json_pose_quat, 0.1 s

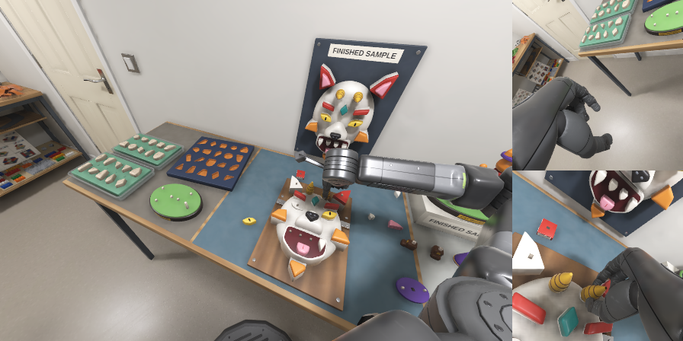R 382 -400 85, -1 -3 -100, 58 -82 2, 9, tips 15 30 124, 15 63 125, 7 45 63, -10 42 56, -22 42 51. L 272 418 225, 0 0 -100, -100 0 0, 24, tips 15 -20 124, 15 -74 125, 6 -44 74, -10 -40 66, -21 -39 59. Base. Camera 88 -29 550, 69 -27 -68, -35 -94 1
{"right": {"position": [0.382, -0.400, 0.085], "rotation": [0.012, 0.953, 0.302, -0.007], "gripper": 0.009, "thumb": [0.015, 0.030, 0.124], "index": [0.015, 0.063, 0.125], "middle": [0.007, 0.045, 0.063], "ring": [-0.010, 0.042, 0.056], "little": [-0.022, 0.042, 0.051]}, "left": {"position": [0.272, 0.418, 0.225], "rotation": [0.000, -0.707, 0.707, -0.001], "gripper": 0.024, "thumb": [0.015, -0.020, 0.124], "index": [0.015, -0.074, 0.125], "middle": [0.006, -0.044, 0.074], "ring": [-0.010, -0.040, 0.066], "little": [-0.021, -0.039, 0.059]}, "base": [0.000, 0.000, 0.000]}

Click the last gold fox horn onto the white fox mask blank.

{"right": {"position": [0.382, -0.400, 0.081], "gripper": 0.000, "thumb": [0.017, 0.047, 0.119], "index": [0.018, 0.047, 0.120], "little": [-0.021, 0.041, 0.052]}, "left": {"position": [0.273, 0.418, 0.225], "rotation": [0.000, -0.707, 0.707, 0.000], "thumb": [0.015, -0.019, 0.124], "index": [0.016, -0.074, 0.125], "middle": [0.006, -0.044, 0.075], "ring": [-0.010, -0.040, 0.065]}}
